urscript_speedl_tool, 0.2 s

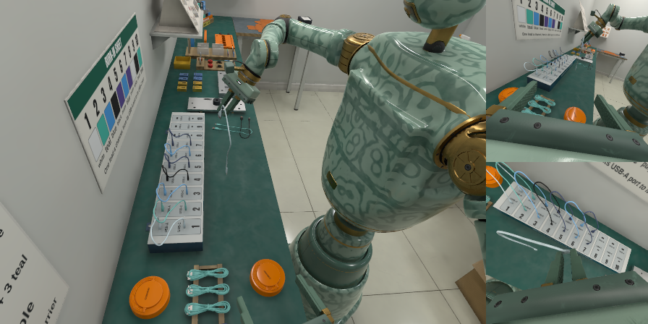R -24 444 742, -51 85 -12, -66 -30 69, 14. L 96 491 199, -36 20 91, 93 1 37, 110. Base. Camera 717, 6 66 75, 100 -9 0

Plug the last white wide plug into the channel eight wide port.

speedl(in_tool([-0.124, 0.146, -0.035, -0.07, -0.10, 1.28]), a=5) # right
rq_move(255) # right
speedl(in_tool([0.000, 0.000, 0.000, 0.00, 0.00, 0.00]), a=5) # left
rq_move(0) # left
set_base([0.000, 0.000, 0.00])
